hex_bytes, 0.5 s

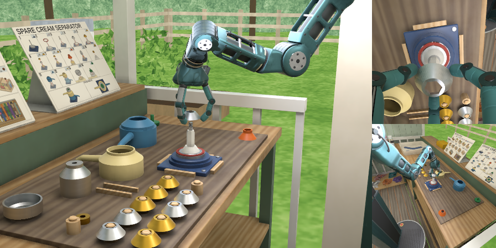R 14 329 1327, 0 100 0, 50 0 -87, 56, tips 0 -37 153, 31 18 153, -31 18 153. Base. Camera 491, 0 26 97, 100 0 0

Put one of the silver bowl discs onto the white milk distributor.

80880FA568307E4808A63800800800800800800800800800800800800
